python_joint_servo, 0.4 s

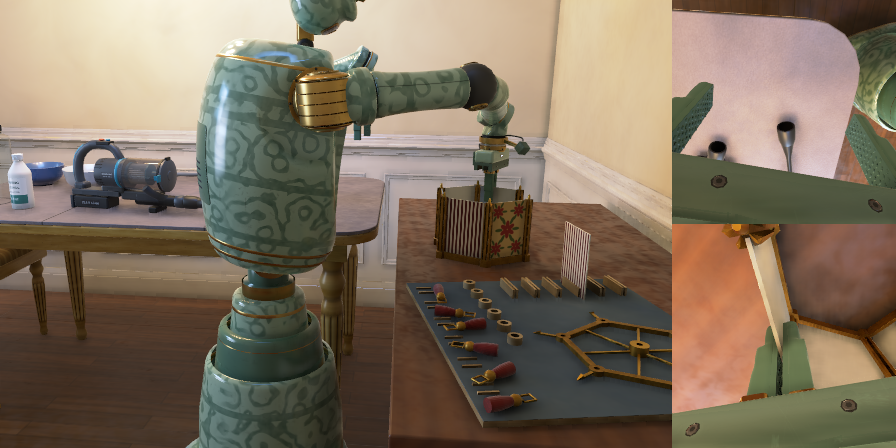R joints 107 -1 -112 61 133 -88 134, 567 11 119, 0 0 -100, -77 -64 0, 1. L joints 20 86 8 130 150 -135 62, 341 392 241, 1 -1 -100, -50 -87 0, 110. Torso joints 275. Base. Camera -174 -1359 435, 23 94 -25, 97 -24 1
right.servo_j([1.864, -0.011, -1.961, 1.064, 2.321, -1.535, 2.333])
right.gripper.move(0.001)
left.servo_j([0.357, 1.502, 0.147, 2.269, 2.612, -2.357, 1.081])
left.gripper.move(0.110)
torso.move(0.275)
base.move(0.000, 0.000, 0.000)

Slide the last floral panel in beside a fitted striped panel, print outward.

right.servo_j([1.862, -0.013, -1.960, 1.060, 2.322, -1.536, 2.332])
right.gripper.move(0.029)
